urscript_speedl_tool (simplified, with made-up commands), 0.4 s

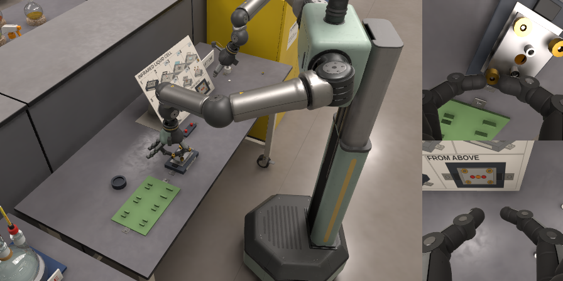R 33 1003 1585, -41 89 19, 42 0 91, 17, tips 0 -18 145, 23 103 129, 0 16 146, -23 102 130. L -148 1094 1108, 1 100 0, 100 -1 -9, 10, tips 0 14 129, 23 -101 131, 0 -14 131, -23 -98 133. Base. Camera 1146, 0 67 74, 100 0 0

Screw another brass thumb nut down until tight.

right: speedl(in_tool([0.000, 0.000, 0.000, 0.00, 0.00, 0.00]), a=5)
right: rq_move(221)
right: set_thumb([0.000, 0.000, 0.000])
right: set_index([0.000, 0.000, 0.000])
right: set_middle([0.000, 0.000, 0.000])
right: set_ring([0.000, 0.000, 0.000])
left: speedl(in_tool([-0.001, -0.001, -0.001, 0.02, -0.01, 2.12]), a=5)
left: rq_move(255)
left: set_thumb([0.000, -0.003, -0.001])
left: set_index([0.000, 0.015, 0.012])
left: set_middle([0.000, 0.004, -0.001])
left: set_ring([0.000, 0.021, 0.017])
set_base([0.000, 0.000, 0.000])
